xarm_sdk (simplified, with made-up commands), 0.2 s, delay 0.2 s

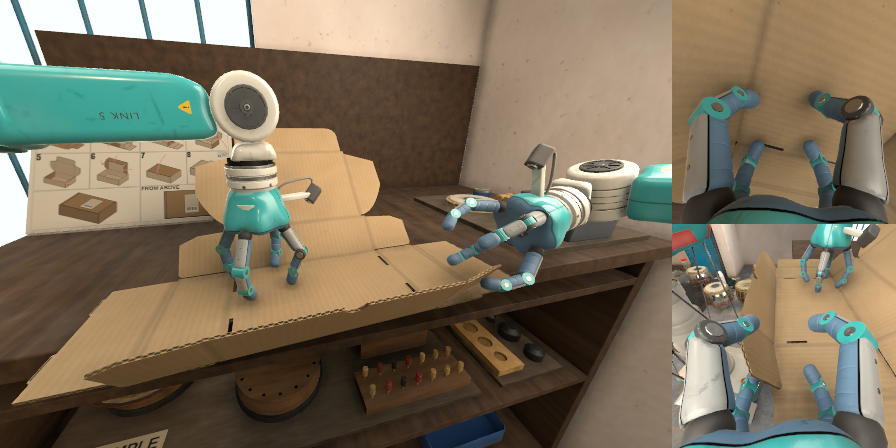R 429 -200 64, -19 93 -31, 74 -7 -67, 66, tips 0 -40 123, 39 0 124, 0 40 123, -40 0 123. L 475 72 15, 0 0 -100, -22 -98 0, 66, tips 0 40 123, 40 0 123, 0 -40 123, -40 0 123. Base. Head -5 21. Camera 169 -8 203, 93 -7 -35, -8 -100 0
right.set_servo_cartesian([429.5, -199.9, 63.6, -114.8, -42.2, 28.9])
right.set_gripper_position(445)
right.move_thumb(0.0, -39.6, 123.2)
right.move_index(39.5, 0.0, 123.6)
right.move_middle(0.0, 39.8, 122.9)
right.move_ring(-40.5, 0.0, 122.9)
left.set_servo_cartesian([475.0, 71.9, 15.1, -179.8, -0.2, -12.4])
left.set_gripper_position(448)
left.move_thumb(0.0, 39.8, 123.2)
left.move_index(39.7, 0.0, 123.2)
left.move_middle(0.0, -40.0, 123.1)
left.move_ring(-39.6, 0.0, 122.9)
base.move(0.0, 0.0, 0.0)
head.move(-4.6, 20.5)

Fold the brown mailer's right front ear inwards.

right.set_servo_cartesian([466.8, -149.8, 75.9, -115.8, -41.9, 33.9])
right.set_gripper_position(446)
right.move_thumb(0.0, -40.1, 122.9)
right.move_index(39.9, 0.0, 123.6)
right.move_middle(0.0, 39.4, 122.8)
right.move_ring(-39.8, 0.0, 122.8)
left.set_servo_cartesian([473.0, 73.0, 0.7, -180.0, 0.4, -12.5])
left.set_gripper_position(430)
left.move_thumb(0.0, 39.8, 122.5)
left.move_index(42.4, 0.0, 124.2)
left.move_middle(0.0, -37.0, 123.2)
left.move_ring(-41.5, 0.0, 124.1)
